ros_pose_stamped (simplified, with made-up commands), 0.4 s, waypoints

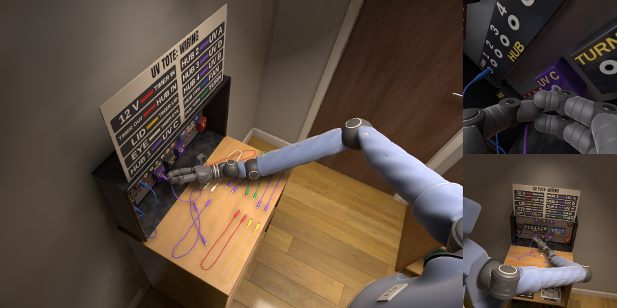R 918 32 90, 49 87 0, 60 -34 -72, 0, tips 0 -10 160, 15 2 159, -15 4 159. Base. Camera 311 341 1132, 41 -45 -79, -68 -73 7
pose: {position: {x: 0.9182, y: 0.0319, z: 0.0898}, orientation: {x: -0.703, y: -0.091, z: -0.418, w: 0.568}}
gripper: {position: 0.0000}
thumb: {thumb_x: 0.0000, thumb_y: -0.0100, thumb_z: 0.1598}
index: {index_x: 0.0152, index_y: 0.0023, index_z: 0.1592}
middle: {middle_x: -0.0152, middle_y: 0.0042, middle_z: 0.1586}
base: {forward: 0.0000, left: 0.0000, turn_left: 0.000}

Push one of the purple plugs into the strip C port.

pose: {position: {x: 0.9261, y: 0.0244, z: 0.0878}, orientation: {x: -0.709, y: 0.002, z: -0.417, w: 0.569}}
thumb: {thumb_x: 0.0000, thumb_y: -0.0021, thumb_z: 0.1558}
index: {index_x: 0.0152, index_y: -0.0003, index_z: 0.1577}
middle: {middle_x: -0.0152, middle_y: 0.0023, middle_z: 0.1586}
